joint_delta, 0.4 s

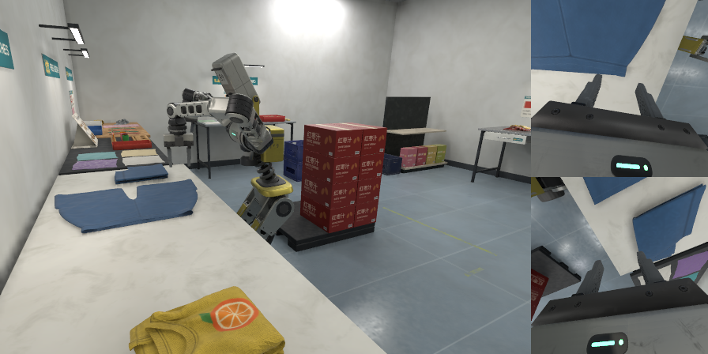R joints 139 54 -105 125 -67 106 -24, 329 -245 1061, 15 -27 -95, 99 2 15, 60. L joints 138 49 -125 111 -61 84 -38, 390 222 1002, 0 0 -100, -100 0 0, 60. Torso joints 327. Base. Camera 466 1486 1295, -32 -91 -27, -95 33 1

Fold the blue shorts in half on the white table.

R501501500502500500500500 B526501559
